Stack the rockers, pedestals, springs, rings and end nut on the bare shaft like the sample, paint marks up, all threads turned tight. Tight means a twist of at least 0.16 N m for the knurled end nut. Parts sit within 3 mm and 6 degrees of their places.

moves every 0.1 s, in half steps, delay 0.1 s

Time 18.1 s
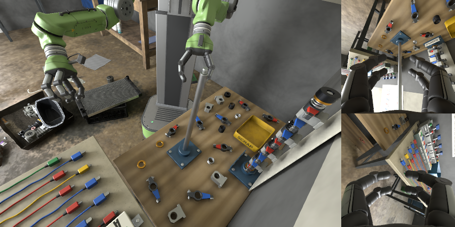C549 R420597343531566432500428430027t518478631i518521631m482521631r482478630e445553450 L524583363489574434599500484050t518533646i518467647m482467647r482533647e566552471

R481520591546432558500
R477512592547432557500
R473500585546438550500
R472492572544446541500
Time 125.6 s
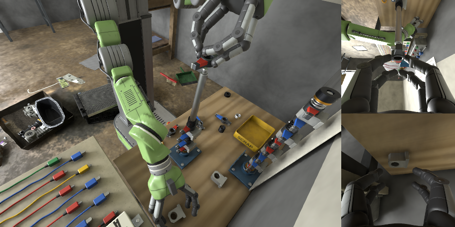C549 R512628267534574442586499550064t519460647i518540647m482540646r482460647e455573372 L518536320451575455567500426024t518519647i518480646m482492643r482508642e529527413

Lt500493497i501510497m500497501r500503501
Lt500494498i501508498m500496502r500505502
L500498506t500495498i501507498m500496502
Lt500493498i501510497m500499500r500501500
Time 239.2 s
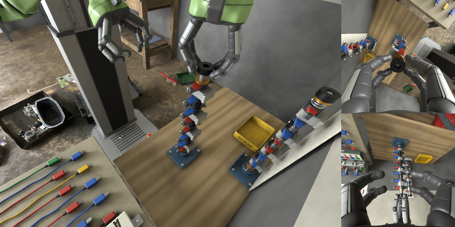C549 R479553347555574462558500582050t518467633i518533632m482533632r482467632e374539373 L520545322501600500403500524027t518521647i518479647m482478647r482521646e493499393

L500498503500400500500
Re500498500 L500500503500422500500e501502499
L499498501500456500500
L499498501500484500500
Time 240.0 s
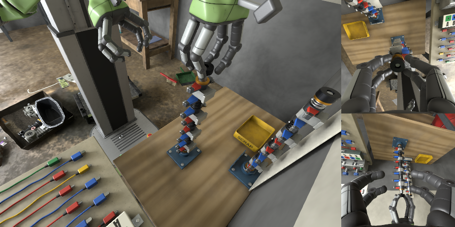C549 R478553347555574462558500582050t518467633i518533632m482533632r482467632e374539374 L520544322500600500414500449027t518521647i518479647m482478647r482521646e493498392

Lt500495500i500506500
Lt500495500i500506500m500506500r500496501
L500500503500502500500t500496500r500496501
L500500503500504500500t500499500i500503499m500502500r500499500
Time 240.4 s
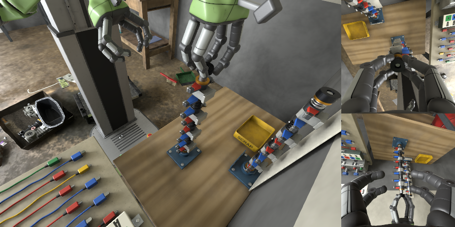C549 R479553347555574462558500582050t518467633i518533632m482533632r482467632e374539374 L520544322500600500414500449015t518515647i518484647m482484647r482517647e493498392

L498500504500510500500t500495498i500508497m500507497r500494497
L497500503500520500500t500491496i500514494m500513495r500489495
L499498501500544500500t500490496i500514494m500513494r500489495
Re501498501 L499498501499570499500t500489495i500517492m500514494r500488495e502520496
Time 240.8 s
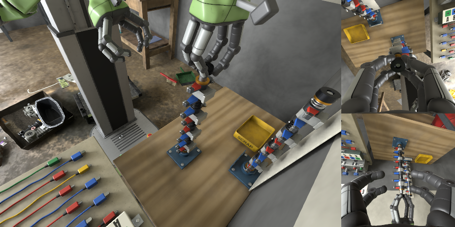C549 R479553347555574462558500582050t518467633i518533632m482533632r482467632e374539374 L520545322500600501409500459011t519513646i518486647m482488646r482513645e493499392

L497498503497594500500t500491496i500516494m500512495r500489496
L497498503499608501500t499489495i500517492m500514494r500487494
L499496501500616500500t499489495i500519491m500515493r500486494e502500496
Re503506500 L497496503500618500500i500520491e501492499
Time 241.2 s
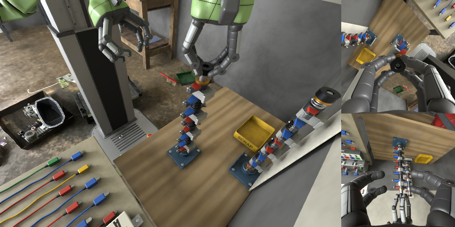C549 R479553347555574462558500582050t518467633i518533632m482533632r482467632e374538373 L520545322500600500407500536010t519513646i518487646m482489645r482512645e493503392

L496496501500618500500
L496496501500618500500i500519492m500515493r500487494e500502497
L496496501500618500500
L497496503500618500500e501498499
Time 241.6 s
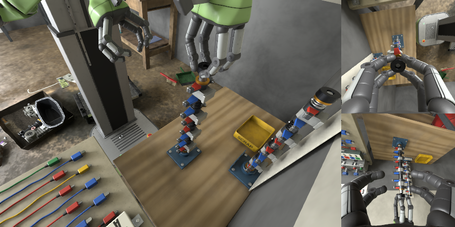C549 R479553347555574462558500582050t518467633i518533632m482533632r482467632e374539373 L520545322500600500465500594009t519512646i518487646m482489645r482511645e493503392

Re503502500 L497496503500618500500e500492500
L496496504500618500500
L496496504500616500500e501502499
L496496504500618500500e503498497
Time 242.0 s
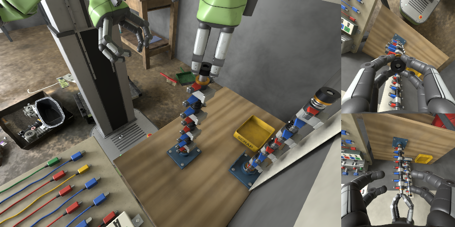C549 R479553347555574462558500582050t518467633i518533632m482533632r482467632e374539373 L520545322500600500547500588009t519512646i518487646m482489645r482512645e493503392

L496496504500616500500e501496499
L496496504500616500500e501498499
L497496506500618500500e501500499
L497496506500618500500e501500499
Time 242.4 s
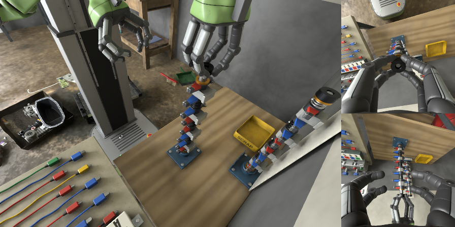C549 R479553347555574462558500582050t518467633i518533632m482533632r482467632e374538373 L520545322500600500594500534009t519513646i518487646m482489645r482512645e493503392

L498496504500618500500e503498497
L498496504500618500500e503498497
L498496504500616500500t499488495m501513494r501486494e501498499
L498496504499616499500e500498500
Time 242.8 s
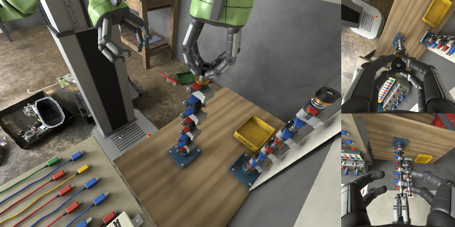C549 R478553347555574462558500582050t518467633i518533632m482533632r482467632e374539373 L520545322500600500583501444009t519513646i518488646m482490645r482512645e493503391

L498496504499618499500e500498500
L500496503500618500500
L500496503500618500500e504506496
L500496503499614501500
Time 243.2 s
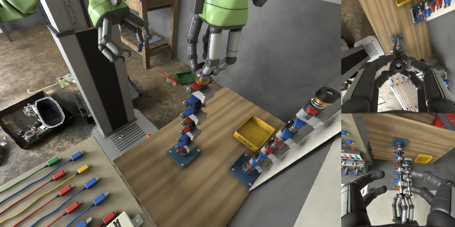C549 R479553347555574462558500582050t518467633i518533632m482533632r482467632e374538373 L520545322500600501523501403009t519513646i518488646m482489645r482512645e493503391

L500496503499598501500
L500496503500578500500
L499496501500544500500
Lt499490495i501515493m501510496r501489495
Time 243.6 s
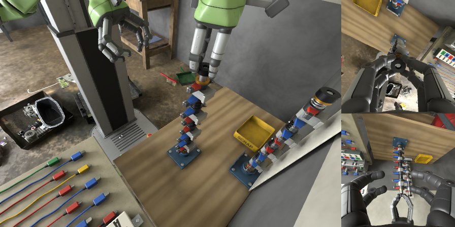C549 R479553347555574462558500582050t518467633i518533632m482533632r482467632e374538373 L520545322500600501460500408009t519513646i518487646m482489645r482512645e493506391

Lt499492497i501513495m501507498r501492497
Lt499491496i501515493m501509496r501490496
Lt499492497i501513495m501508497r501492497
Li501513494m501508496r501492496
Li501513495m501508497r501492497
L499496501i501513495m501508497r501492497
Li501513495m501508497r501492497
Li501513494m501508496r501492496
Li501513495m501508497r501492497
Li501513495m501508497r501493497
Lt500496499i501507498m501504499r501496499
Lt500501500i500501500m500501500r500500501
Li500499500m500499500r500501500
L499496501499498499500t500502500i500499500m500499500r500501500
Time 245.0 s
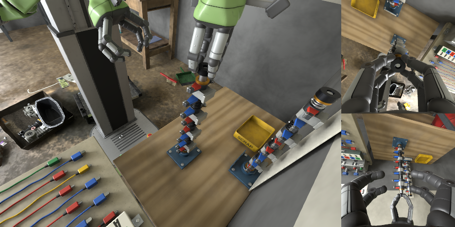C549 R479553347555574461558500582050t518467633i518533632m482533632r482467632e374538373 L520545322500600500458500409013t519514646i518486647m482487647r482513646e494506390

L499498501500480500500i500498499m500498499r500502499
L500498503500448500500t500503499i500498499m500498499r500503499
L500498503500418500500t500505500i500494499m500494499r500506500
L498500504500396500500i500494500m500493500r500505501
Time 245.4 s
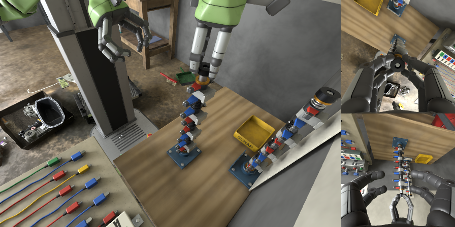C549 R479553347555574462558500582050t518467633i518533632m482533632r482467632e374538374 L520545322500600500474500404016t519516646i518483647m482484646r482515645e493505391

L498500504500386500500i500496500m500495500r500504501
L500500503500382500500i500499500r500502501
L500498503500382500500t499501500m500500501e501484501
L500498503500382500500
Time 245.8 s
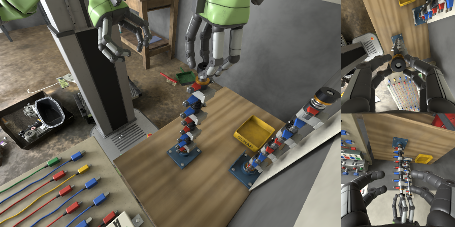C549 R478553347555574462558500582050t518467633i518533632m482533632r482467632e374538374 L520545322500600500559500419026t519520646i518478646m482478646r482520646e493499392

L499498501500382500500r500501500e499494501
L500498503500380500500m500501500e499502499
L499498501500382500500e499504499
L500498503500382500500e500498500
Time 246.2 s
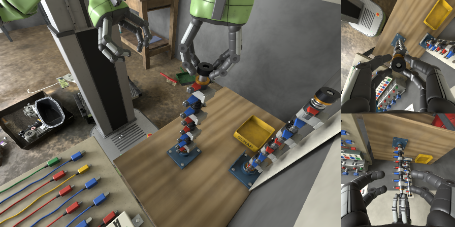C549 R479553347555574461558500582050t518467633i518533632m482533632r482467632e374539374 L520545322500600500600500491026t518521646i518478646m482479647r482521646e493499393

L498498504500382500500e500498500
L498500504500382500500e500500500
L499500501500382500500e500502497
L500498503500380500500e501498499
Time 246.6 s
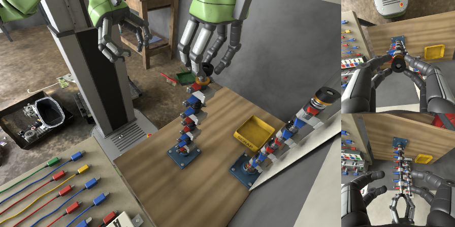C549 R479553347555574462558500582050t518467633i518533632m482533632r482467632e374539374 L520545322500600500580500561026t518521646i518478646m482479647r482521646e492499393

L500498503500380500500e500500500
L500498503499382501500e500500500
L499500501499382501500e500502500
L500498503500382500500e500500500
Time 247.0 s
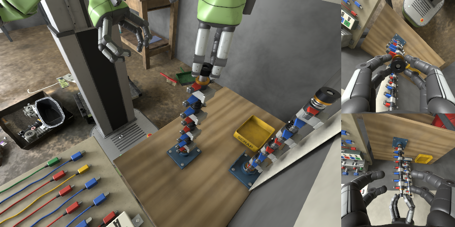C549 R479553347555574462558500582050t518467633i518533632m482533632r482467632e374539374 L520545322500600500506500600026t518521646i518478646m482479647r482521646e493499393

L500498503500382500500e499500499
L500498503500382500500e500500500
L500500503500380500500e500502500
L500500503500380500500e500500500
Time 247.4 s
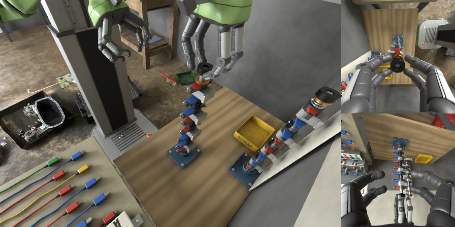C549 R479553347555574462558500582050t518467633i518533632m482533632r482467632e374539373 L520545322500600500429500571026t518521646i518478646m482479647r482521646e493499393

L499498501500382500500e500500500
L499496501500382500500e500500500
L500498503500392500500e500500500
L500498503499410499500
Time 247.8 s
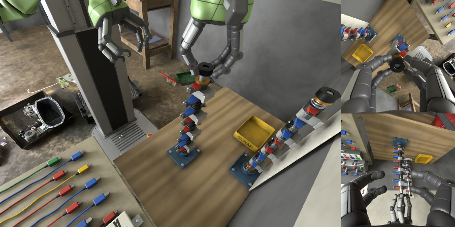C549 R479553347555574462558500582050t518467633i518533632m482533632r482467632e374539373 L520545322500600500402500482026t518521646i518478646m482479647r482521646e493499392

L500500503500440500500e500496500
L497500503500470500500
L500498503
hold
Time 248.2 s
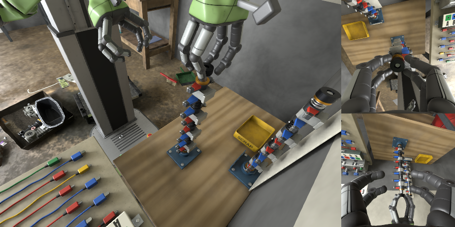C549 R478553347555574461558500582050t518467633i518533632m482533632r482467632e374539373 L520545322500600500414500449026t518521646i518478646m482479647r482521646e493498392

hold
hold
hold
L500500503
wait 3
Lt500496500i500505500m500506500r500496500
hold
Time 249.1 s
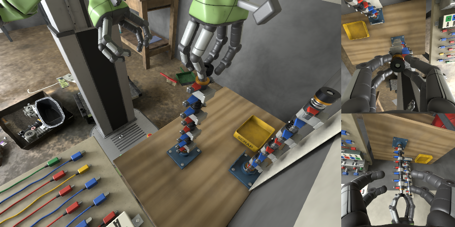C549 R479553347555574462558500582050t518467633i518533632m482533632r482467632e374539374 L520545322500600500414500448026t518521646i518479646m482479647r482521646e493498393

L500498503500502500500t500496500r500496500
Lt500496500i500505500m500504499r500496500
L500500503500502500500t500496500m500503500r500496500
L500500503500504500500t500499500i500502499m500503499r500499500
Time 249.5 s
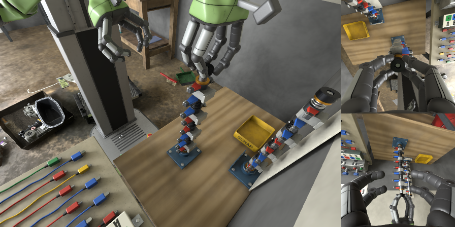C549 R479553347555574462558500582050t518467633i518533632m482533632r482467632e374539373 L520545322500600500414500449016t518515646i518484647m482485647r482516646e493498393

L498500504500510500500t500496498i500507497m500508497r500494498
L497498503500520500500t500493497i500512495m500513495r500489496
L499498501500544500500t500492497i500513495m500513495r500488495
L499498501500568500500t500492496i500514494m500512495
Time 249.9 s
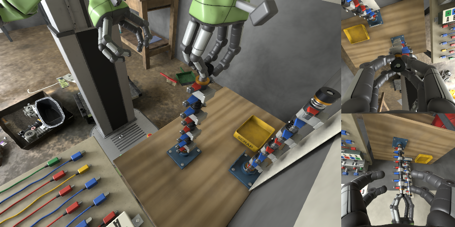C549 R479553347555574462558500582050t518467633i518533632m482533632r482467632e374539373 L520545322500600501409500459012t518513646i518486646m482489646r482512645e493499393

Re501498501 L497498503500594500500t500492496i500515493m500513494r500488494e503524494
L497498503499610501500t500490496i500517493m500514494r500487494
L497496503499616501500i500517492m500514493e500508500
Re503502500 L497496503500616500500e500492500
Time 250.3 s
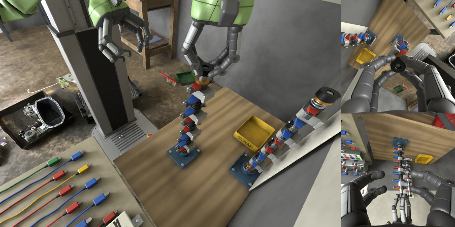C549 R479553347555574462558500582050t518467633i518533632m482533632r482467632e374538373 L520545322500600500407500536009t519512645i518487645m482490645r482511644e493503392

L496496501500616500500t499491496
L496496501500618500500e500504497
L497496503500618500500
L496496504500618500500e501502499
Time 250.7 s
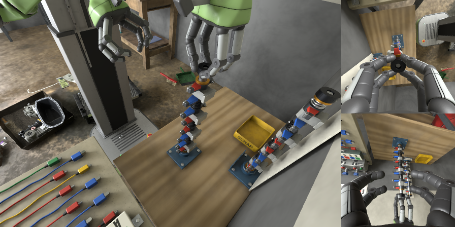C549 R479553347555574462558500582050t518467633i518533632m482533632r482467632e374539373 L520545322500600500465500594009t519511645i518487645m482490645r482511644e493503392

L496496504500618500500e500496500
L496496504500618500500e500494500
L496496504500618500500
L496496504500618500500e502502496
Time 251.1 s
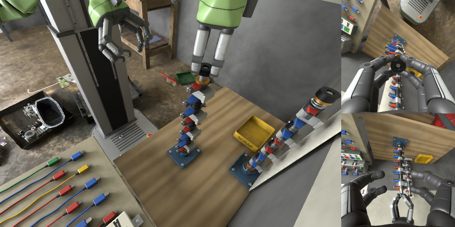C549 R479553347555574462558500582050t518467633i518533632m482533632r482467632e374538373 L520545322500600500547500588008t519512645i518487645m482490645r482511644e493504392

Re506506500 L497496506500616500500e501496499
L497496506500616500500e500494500
L497496506500618500500e503496497
L497496506500618500500e501498499
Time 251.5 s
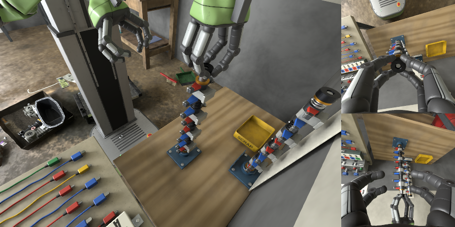C549 R479553347555574462558500582050t518467633i518533632m482533632r482467632e374539373 L520545322500600500594500534008t519512645i518487645m482491645r482511644e493503392

L498496504500618500500i501516494m501513495r501488495e501498499
L500496506500618500500i501515494m501513495r501488495e501498499
L500496506500616500500i501515494m501512495r501488495e501496499
L501496504500616500500i501515493m501512494r501487494e501498499
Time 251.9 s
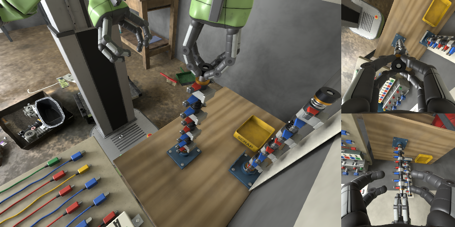C549 R478553347555574462558500582050t518467633i518533632m482533632r482467632e374539373 L520545322500600500588500452008t519512645i518488645m482491645r482511645e493503392

L500496503500616500500t498490495i501515493m501512494r501487494e501498499
L500496503499618501500i501515493m501512494r501487494
L500496503499618501500i501515493m501512494r501488494
L500496503499614499500t499491496i502515493m502512494r502488495
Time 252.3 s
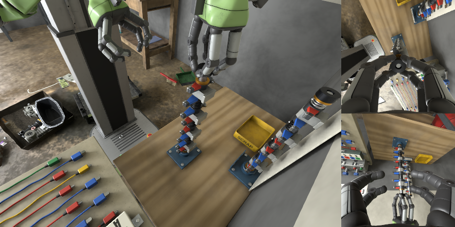C549 R479553347555574462558500582050t518467633i518533632m482533632r482467632e374539373 L520545322499600500523501403008t519512645i518488645m482491645r482511645e493504391

L499496501499598499500i502515493m502513494r502488495
L499496501500576500500t499490496i502515493m502513494r502488495
L499496501500544500500i502515493m502513494r502488495
Li502515493m502513494r502488495
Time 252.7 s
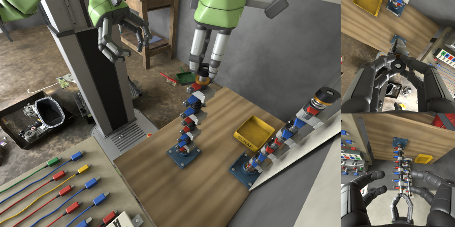C549 R479553347555574461558500582050t518467633i518533632m482533632r482467632e374539373 L520545322500600500460500408008t519512645i518488645m482491645r482511644e494508390

Lt499492496i502513494m502511495r502490496
Lt498490495i502515493m502513494r502488495
Lt499493497i501512495m501510496r501491497
Lt500497499i500504499m500503499r500497499
Lt500501500i500499500m500499500r500501500
L499498501500498500500t500501500r500501500
L500498503500492500500t500502500i500499500m500499500r500502500
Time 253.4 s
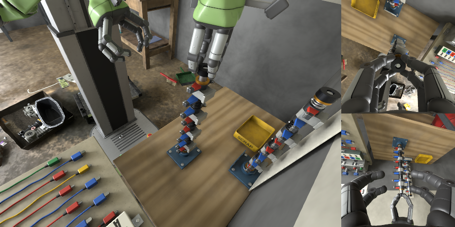C549 R479553347555574461558500582050t518467633i518533632m482533632r482467632e374539373 L520545322500600500458500409012t519513645i518485646m482489646r482512645e494508390

L500498503500466500500t500503500i500499500m500498500r500503500
L500498503500436500500t499505500i500496500m500494500r500506500
L500498503500410500500t499506501i500494500m500491500r500508501
L500500503500396500500m500491500r500508501
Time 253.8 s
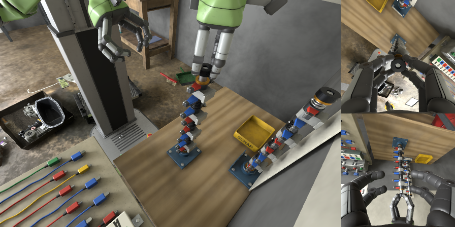C549 R478553347555574461558500582050t518467633i518533632m482533632r482467632e374539374 L520545322500600500488500401019t519518646i518483646m482485646r482516645e493506391

L500500503500390500500m500495501r500503502
L500498503500388500500m500499501r500501501
L499498501500388500500
L497498503500388500500m500501500
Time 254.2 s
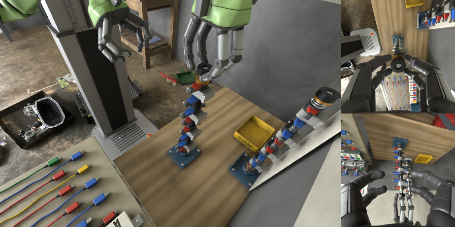C549 R479553347555574462558500582050t518467633i518533632m482533632r482467632e374539373 L520545322500600500570501429026t518521646i518479646m482479647r482521647e493500392

L498498504500388500500e500492503
L500498503500388500500e500502500
L500500503500388500500e501504499
Re501498501 L500498503500388500500e500504497
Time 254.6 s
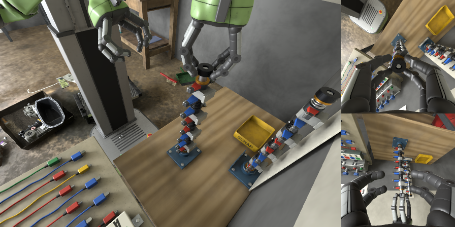C549 R478553347555574461558500582050t518467633i518533632m482533632r482467632e375540373 L520545322500600500600500492026t518521647i518479646m482479647r482521647e493499393

L500500503500388500500
Re500498500 L499498501500388500500e500500500
L499498501500388500500e499502499
L497498503500388500500e499502499
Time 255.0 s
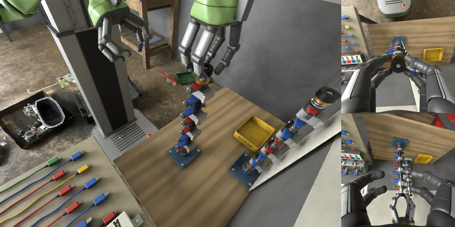C549 R479553347555574462558500582050t518467633i518533632m482533632r482467632e374539374 L520545322500600500575500566026t518521647i518479646m482479647r482521647e493499393

L500498503500386500500e500498500
L500500503500390500500e501498499
L500500503500406500500e501498499
L500498503500426500500e501500499
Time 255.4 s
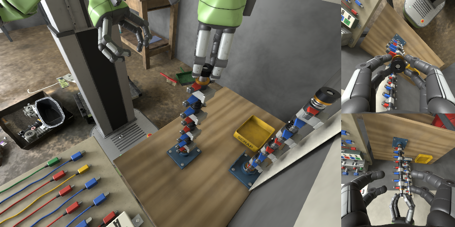C549 R479553347555574462558500582050t518467633i518533632m482533632r482467632e374539374 L520545322500600500498500600026t518521647i518479646m482479647r482521647e493499393

L500498503500458500500
L500498503500484500500
hold
hold
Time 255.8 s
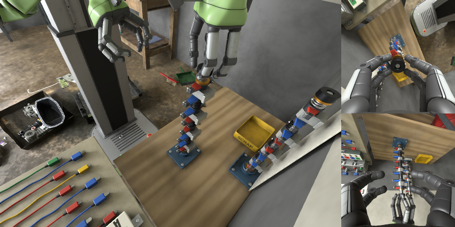C549 R479553347555574462558500582050t518467633i518533632m482533632r482467632e374539373 L520545322500600500479500598026t518521647i518479646m482479647r482521647e493499393

Lt500497500i500502501m500503500r500497500
Lt500495500i500504501m500505500r500495500
Li500504500m500505500r500495500
L499500501500502500500t500495500i500506500m500505500r500495500
Lt500499499i500502499m500502499r500498499
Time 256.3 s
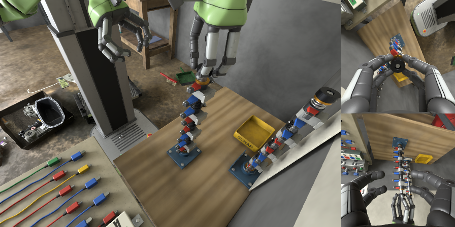C549 R479553347555574462558500582050t518467633i518533632m482533632r482467632e374539374 L520545322500600500479500598018t518516646i518482647m482483647r482517647e493499393

L500498503500504500500t500496498i500507497m500507497r500494497
L498498504500510500500t500493497i500512495m500513495r500487495
L498498504500520500500t500494498i500509496m500510496r500490496
L498498504497544500500t500495498i500510497m500511496r500489496
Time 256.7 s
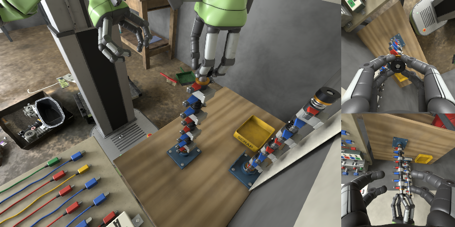C549 R479553347555574462558500582050t518467633i518533632m482533632r482467632e374539373 L520545322500600501487499599009t519512645i518487645m482487646r482513645e493499392

L497498503499568501500t500495498i500511496m500513495r500488495
L497496503500590500500i500510497m500511496r500489496
L497498503500606500500i500511496m500512495r500489496
L497498503500614500500t499494497i500512495m500513494r500486494
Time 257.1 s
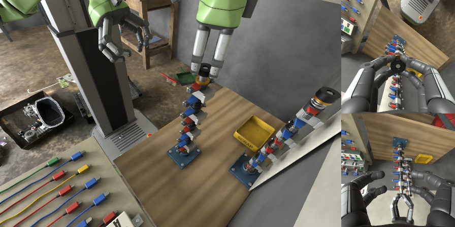C549 R479553347555574462558500582050t518467633i518533632m482533632r482467632e374539373 L520545322500600500546500589007t519511645i518488645m482488645r482513645e493502392

L498498504500614500500t499492497i500514494m500515493r500484493e500506497
L498498504500616500500r500483493
L498496504499614499500e501502499
Re504506502 L498496504499616499500t500492496m500515493e500496500
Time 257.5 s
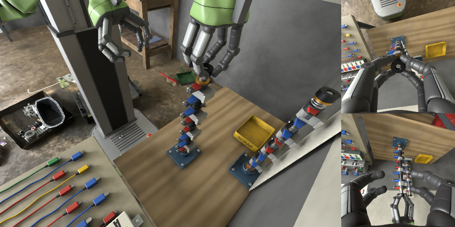C549 R479553347555574462558500582050t518467633i518533632m482533632r482467632e374538373 L520546322500600500593500537006t519511645i518489645m482488645r482513645e493504392

L498496504500616500500r500484493
L498496504500614500500e503498497
L500496503500610500500e501496499
L498496504500590500500
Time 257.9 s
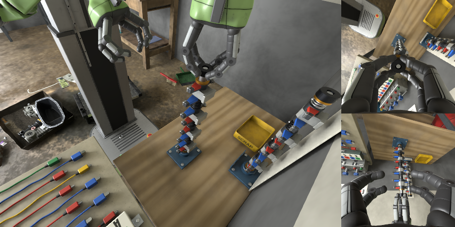C549 R479553347555574462558500582050t518467633i518533632m482533632r482467632e374538373 L520546322500600500586500449006t519511644i518489645m482489645r482512645e493504392

L498496504500566500500
Re501502501 L500496503500544500500t499490496i500515493r500482492e500496500
L500496503499528501500m500516493
L500496503499514501500
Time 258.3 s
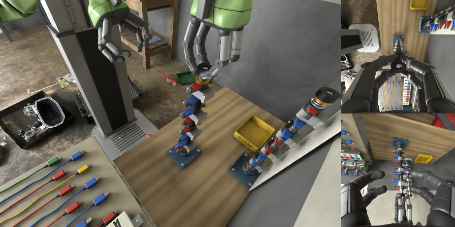C549 R479553347555574462558500582050t518467633i518533632m482533632r482467632e374539373 L520546322500600501563501423006t520510644i518489645m482490645r482512645e493504391

L500496503499506499500
hold
hold
hold
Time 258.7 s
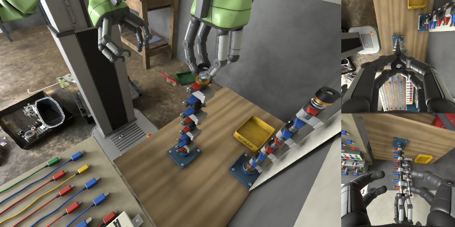C549 R479553347555574462558500582050t518467633i518533632m482533632r482467632e374539374 L520546322500600500560500420005t520510645i518489645m482490645r482512645e493504392

hold
hold
L500494503
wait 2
L500494503500516500500
L500494503500532500500
Re501502501 L500494503500536500500e501492499
L500494503499530501500
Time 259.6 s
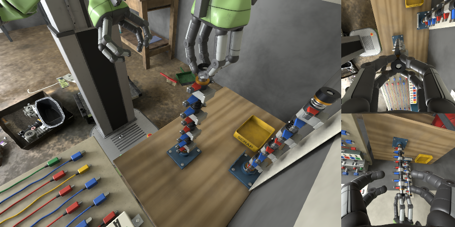C549 R478553347555574462558500582050t518467633i518533632m482533632r482467632e374539373 L520546322500600500549500413005t520510644i518489645m482490645r482512645e493504391

L500494503499518501500
Lm500514493r500484493
Lt498493497i500515494m500513494r500485494
hold
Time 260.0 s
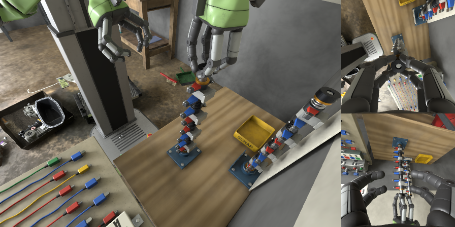C549 R479553347555574462558500582050t518467633i518533632m482533632r482467632e374539373 L520546322500600500540500408005t520509644i518488645m482491645r482512645e493504392

L500494503500504500500t498494497i500514494m500512494r500486494
L500494503500516500500i500513494m500511494
L500494503500528500500t498495498i500512495m500510495r500488495
L500494503500522500500i500511495
Lt498496498m500509495
